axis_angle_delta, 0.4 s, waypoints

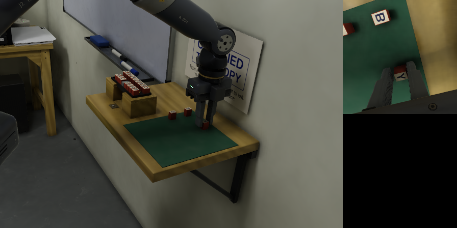R 336 -520 856, 0 0 -100, 60 -80 0, 23. Base. Camera -500 -464 1304, 88 3 -47, 9 -99 9

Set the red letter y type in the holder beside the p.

position: 0.0 0.0 -0.1; rotation: 0.89 0.45 0.01 0.1; gripper: 0.0
base: 0.0 0.0 0.0
